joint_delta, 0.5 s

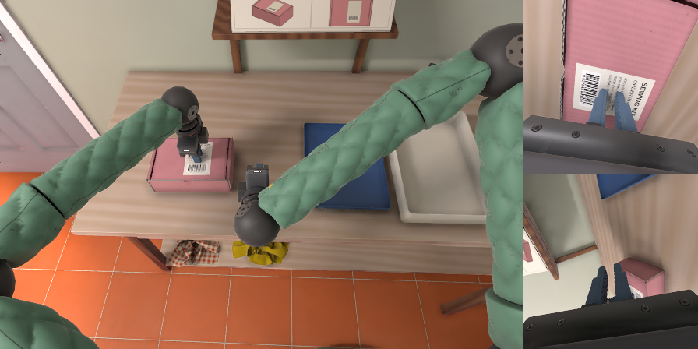R joints 123 16 -110 126 62 -100 37, 654 45 174, 82 -28 -50, -47 16 -87, 12. L joints 115 38 -114 97 108 -80 -57, 819 180 84, 0 0 -100, 94 -34 1, 14. Torso joints 451. Base. Camera 246 154 856, 50 -14 -86, -33 -94 -3

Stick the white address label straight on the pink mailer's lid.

R502507501508502497500500 L517532496554497497522500 B500500499
